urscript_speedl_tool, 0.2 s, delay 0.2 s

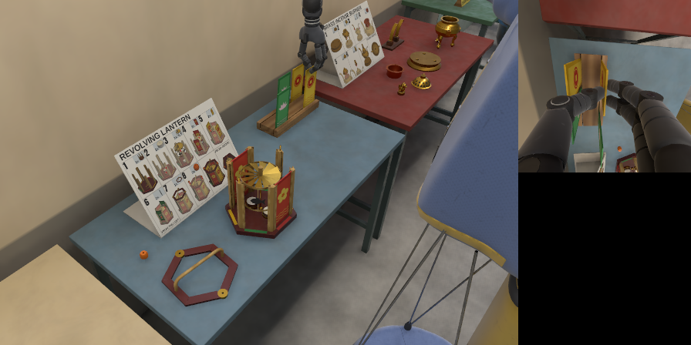R 216 864 1684, 6 100 -5, 78 -8 -63, 0, tips 0 -10 176, 15 11 178, -15 11 178. Base. Camera 1078, 0 65 76, 100 0 0

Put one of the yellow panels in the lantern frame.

speedl(in_tool([-0.081, 0.036, -0.212, -0.01, 0.03, -0.13]), a=5)
rq_move(254)
set_thumb([0.000, 0.000, 0.000])
set_index([0.000, 0.000, 0.000])
set_middle([0.000, 0.000, 0.000])
set_base([0.000, 0.000, 0.00])
